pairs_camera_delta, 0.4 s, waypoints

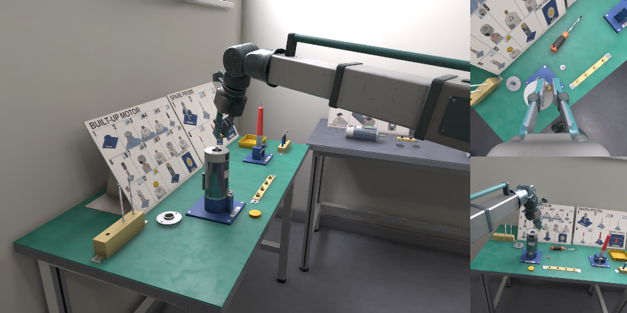R -40 -70 945, -25 70 67, 86 -16 48, 13. Base. Camera 500, 2 -94 -35

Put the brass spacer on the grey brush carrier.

position x=-10 y=+12 z=-27 rotation rx=-0.1 ry=-1.1 rz=-0.3 grip=-6 | base forward=-1 left=+0 turn_left=+0.0
